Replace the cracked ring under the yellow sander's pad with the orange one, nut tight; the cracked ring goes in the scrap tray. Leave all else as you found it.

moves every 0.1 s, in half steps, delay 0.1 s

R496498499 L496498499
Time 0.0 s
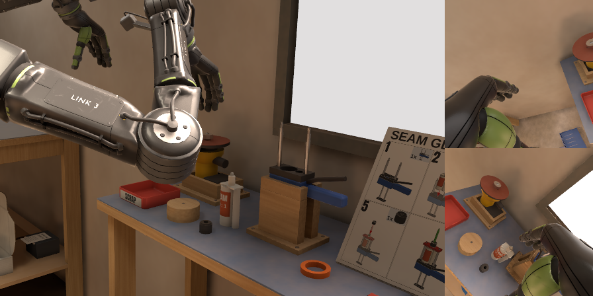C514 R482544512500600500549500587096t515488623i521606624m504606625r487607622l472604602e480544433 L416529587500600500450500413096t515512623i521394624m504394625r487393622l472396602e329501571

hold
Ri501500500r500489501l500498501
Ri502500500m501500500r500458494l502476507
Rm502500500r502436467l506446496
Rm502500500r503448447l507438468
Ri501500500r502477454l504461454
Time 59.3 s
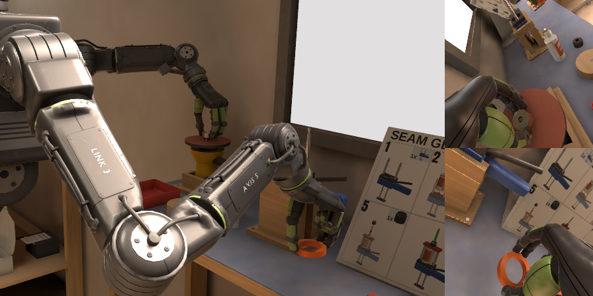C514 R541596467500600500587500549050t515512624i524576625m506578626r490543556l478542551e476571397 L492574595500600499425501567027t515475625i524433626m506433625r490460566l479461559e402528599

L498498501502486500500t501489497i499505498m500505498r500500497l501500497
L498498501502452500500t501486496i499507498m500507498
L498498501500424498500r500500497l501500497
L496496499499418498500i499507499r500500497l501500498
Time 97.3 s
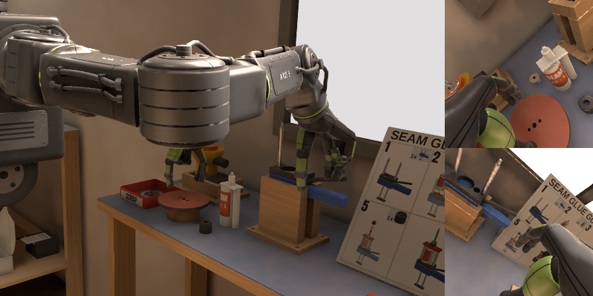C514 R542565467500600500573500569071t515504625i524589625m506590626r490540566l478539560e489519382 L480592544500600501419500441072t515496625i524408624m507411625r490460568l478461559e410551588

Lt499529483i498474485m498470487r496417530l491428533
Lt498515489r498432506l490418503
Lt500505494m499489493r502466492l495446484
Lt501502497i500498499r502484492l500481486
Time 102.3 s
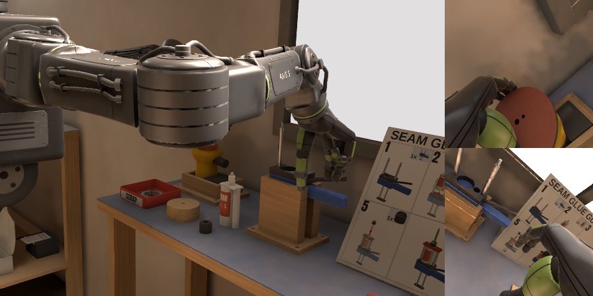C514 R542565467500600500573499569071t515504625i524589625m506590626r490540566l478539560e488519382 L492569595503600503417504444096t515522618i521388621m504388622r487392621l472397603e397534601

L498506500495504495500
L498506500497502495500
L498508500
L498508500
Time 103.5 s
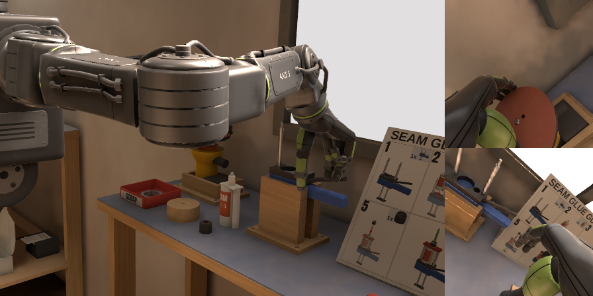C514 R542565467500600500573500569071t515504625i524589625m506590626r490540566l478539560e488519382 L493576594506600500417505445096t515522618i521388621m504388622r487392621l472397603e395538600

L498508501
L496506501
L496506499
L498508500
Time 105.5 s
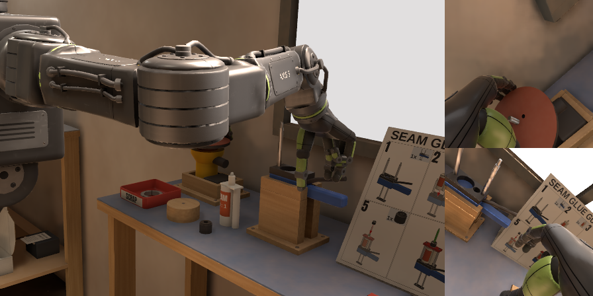C514 R542565467500600500573500569071t515504625i524589625m506590626r490540566l478539560e488519382 L493580594506600500417505445096t516524617i521387620m504387622r487391621l472397603e395540600

L498452500503494503500t499508493m500489491r501488492l499485488
L498440500503492503500t496502497i500494495m500493494r501492493
L498440500503494503500t498499500i500499499m500499499r500496497
L498462500501496502500l500498498
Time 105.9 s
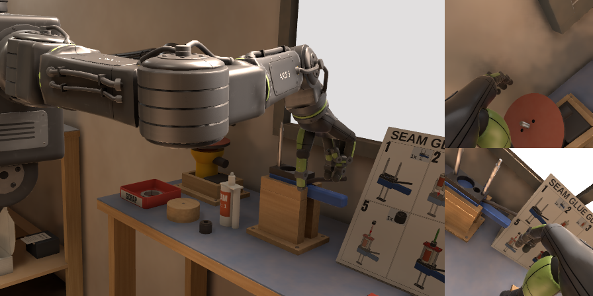C514 R542565467500600500573500569071t515504625i524589625m506590626r490540566l478539560e488519382 L493570594504600502419505442096t515530612i521377613m504376614r488378612l471382591e397537600

Lr500499499
L498498501
hold
hold
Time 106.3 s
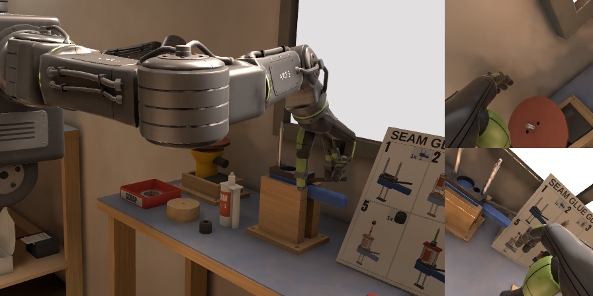C514 R542565467500600500573500569071t515504625i524589625m506590626r490540566l478539560e488519382 L493567594503600503420504441096t515529613i521378613m504377615r487377611l471381590e399534600

Lt500498502i501502503m500501501r500502501
Lt500494505i502507507m501505504r499520506l500507506
Lt501489508i502513509m501510507r500563496l503537516
Lt503487507i502515508m502514508r502576470l507570501
Lt501489505m501512506r503557452l507571469
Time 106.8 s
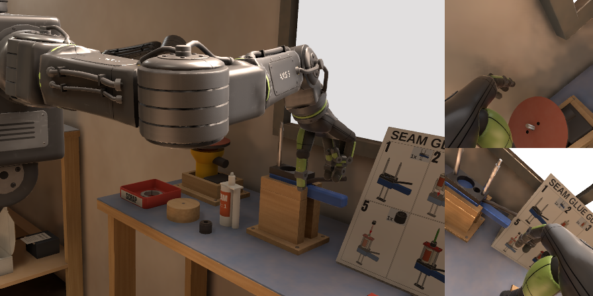C514 R542565467500600500573500569071t515504625i524589625m506590626r490540566l478539560e488519382 L493567594503600503419504441096t515524618i523383619m505382619r487402617l471392598e399534600

Lt499493503r502523459l505544458
Ll502512469
Lr501501494
L496494499t500494502i500508502m500507501r501501498l501499494
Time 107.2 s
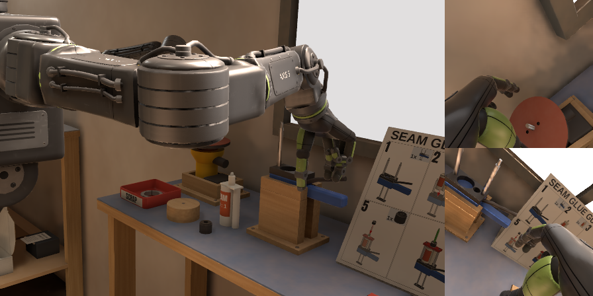C514 R542565467500600500573500569071t515504625i524589625m506590626r490540566l478539560e488519382 L493567594503600503419504441096t515513623i524394624m506394625r489459568l478462566e399534600

L497476497500506500500t500488501i500516501m500513500
L500460492500514500500t500488501i500515501m500513500r500500499
L509472469500524502500t500489500i500510500m500512500l500500499
L521500447500528502500t500490500i500504500m500506501e523496491
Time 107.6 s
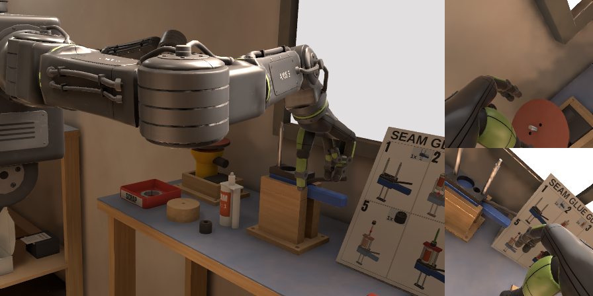C514 R542565467500600500573500569071t515504625i524589625m506590626r490540566l478539560e488519382 L493563593503600503417504445080t515502625i524408626m506405625r490460566l479461560e399532600

L526534434500526502500t500495500i500504500m500505500
L526562432498522501500t500495500i500503500m500504500
L525578432498520501500i500501500m500502500
L524580434500520500500t500492500i500503500m500504500r500500498l500500498
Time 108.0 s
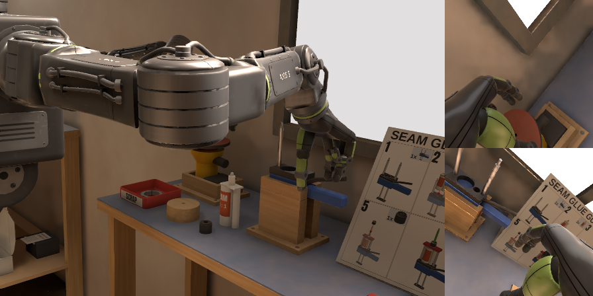C514 R542565467500600500573500569071t515504625i524589625m506590626r490540566l478539560e488519382 L499569580501600502407502462066t515494625i524414626m506413625r490460566l479461560e404535597

L524578434500520500500t500498500i500501500m500501500r499500500l501500500
L524578436500520500500t500493500i500504500m500505500r500500499l500500499
L523576438500520500500t500503500i500499500m501499500r500500501l500500501e528532468
L520570441498518500500i500499500
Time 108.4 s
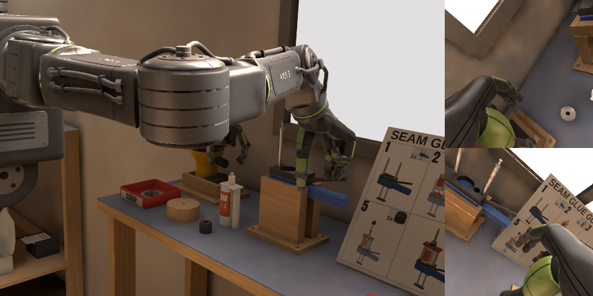C514 R542565467500600500573500569071t515504625i524589625m506590626r490540566l478539560e489519382 L505587565500600501403501477058t515489625i524416626m506416625r490460565l479461559e410544591

L516556450498514500500
L511542464500510500500m500499500
L504522482500506500500
hold
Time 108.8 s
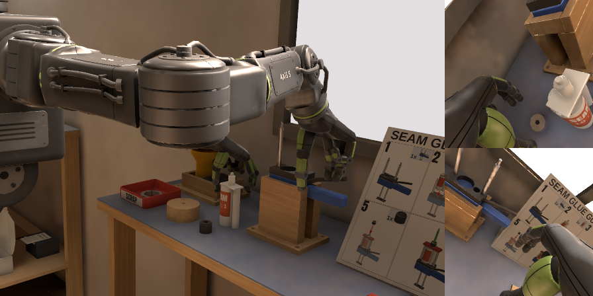C514 R542565467500600500573500569071t515504625i524589625m506590626r490540566l478539560e489519382 L509600554500600501401500488062t515491625i524415626m507414625r490460566l478461559e415550585

L498498501
hold
L498498500500502500500t500496500i500504500m500505500
L498500500500508500500
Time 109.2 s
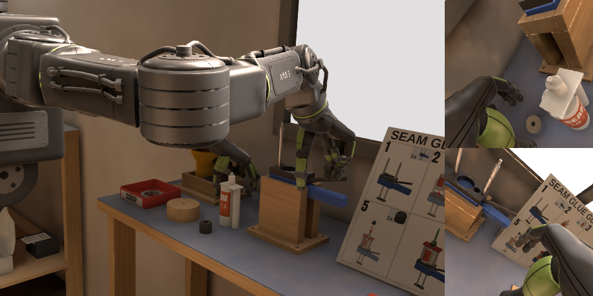C514 R542565467500600500573500569071t515504625i524589625m506590626r490540566l478539560e489519382 L509601554500600500401500489062t515491625i524415626m507414625r490460566l478461559e415550584

L498506501500516498500t500496500i500504500m500505500
L497512503500526498500t500496500i500505500m500505500
L496516501500530500500t500496500
L498518501500528500500t500500499i500501500m500501500
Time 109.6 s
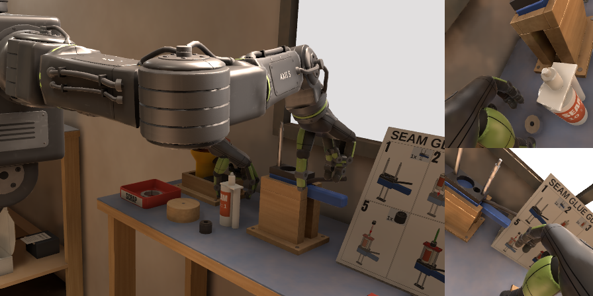C514 R542565467500600500573500569071t515504625i524589625m506590626r490540566l478539560e489519382 L509603554500600501400500501052t515487625i524420626m506420625r490460566l478461559e415551585

L498524501500522500500t500494499i500503499m500503499r500500499l500500499
L498532500500512500500t499500500i500501500m500501500r500500501l501500500
L498536500t500494500i500504500m500503500r500500499l501500499
L496522501t500497500i500504500m500504500r500500501l500500501
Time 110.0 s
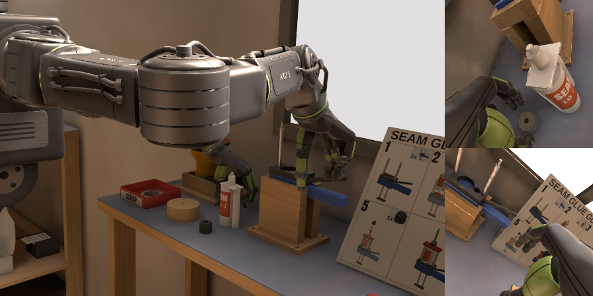C514 R542565467500600500573500569071t515504625i524589625m506590626r490540566l478539560e489519382 L510609554500600501401500517044t515483624i524423625m506424625r490460565l478461559e414552584

L496506501t500489500i500512500m500512500
Lt500489500i500512500m500512500
Lt500490500i500510500m500510500
Lt500502500i500501500
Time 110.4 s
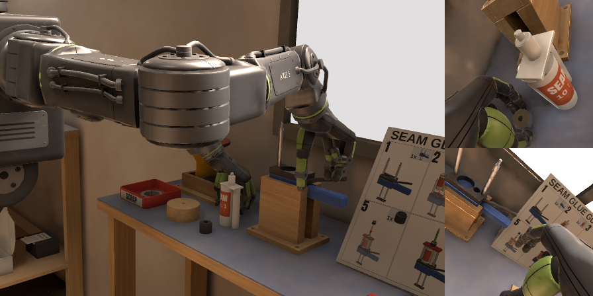C514 R542565467500600500573500569071t515504625i524589625m506590626r490540566l478539560e489519382 L509612554500600501402500517027t515475624i524433626m506433625r490460566l478461560e414553583

Lt501494498i499504498m500503498r500500499l501500499
L498496500t502486496i499507498m499505497r500500497l501500497
L498480500498498500500t502478494i499509498m499507497
L498460501498496500500t502480494r500500497e506478510
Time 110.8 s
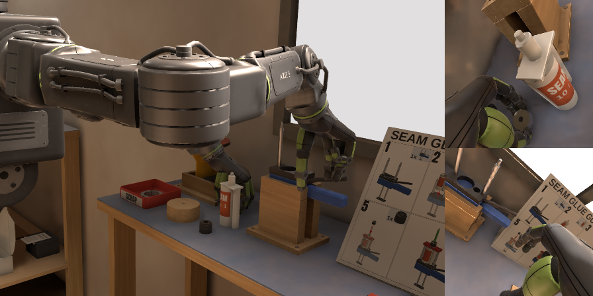C514 R542565467500600500573500569071t515504625i524589625m506590626r490540566l478539560e489519382 L509612554500600501401500517024t515475624i524435625m506436625r490460565l479461559e414553583

L498440501500488500500i498511497m500508497r500500497l501499497
L496424499500478500500t501482495i498513496m500509497r500500497
L498406500500472500500r500500497
L498396500500468500500r500500497l500500498
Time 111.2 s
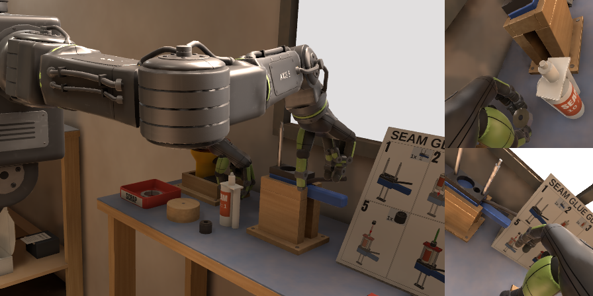C514 R542565467500600500573500569071t515504625i524589625m506590626r490540566l478539560e489519382 L509600554500600500400500508022t515472624i524434626m506436625r490460561l479460555e414548586

L498392500500466500500
L496394501500468500500i498511497r500499497l500500498e522448501
L494400509500466500500e520446501
L490412518500464500500
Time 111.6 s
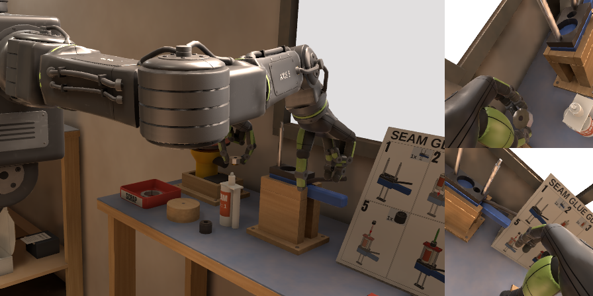C514 R542565467500600500573500569071t515504625i524589625m506590626r490540566l478539560e488519382 L509578554501600500401501483022t515473624i524435626m506436625r490460559l479460553e418539587

L484430533500464500500r499499499l500499499
L476450548500464502500
L470470565500464502500
L465490576500466500500i498512496r500499499l500499499
